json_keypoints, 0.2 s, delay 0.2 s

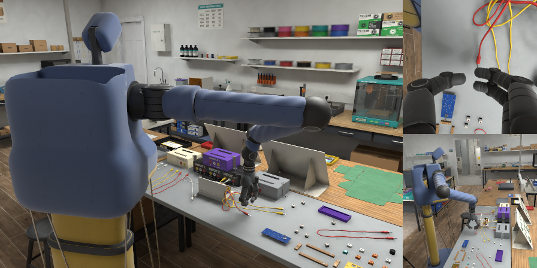R 347 -580 90, 0 0 -100, 93 -37 0, 14, tips 0 -19 159, 15 18 160, -15 18 160. Base. Camera -1071 -642 890, 93 19 -30, 20 -98 -1
{"arm": {"points": [347.0, -579.5, 209.5, 330.9, -573.6, 89.5, 363.0, -586.2, 89.5], "thumb": [0.0, -19.2, 158.8], "index": [15.2, 17.7, 159.9], "middle": [-15.2, 17.9, 160.3]}, "base": [0.0, 0.0, 0.000]}

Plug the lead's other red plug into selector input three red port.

{"arm": {"points": [366.4, -601.0, 178.2, 350.9, -594.2, 58.1, 382.7, -608.0, 58.2], "thumb": [0.0, -19.1, 158.1], "index": [15.2, 18.0, 160.1], "middle": [-15.2, 18.2, 160.4]}}
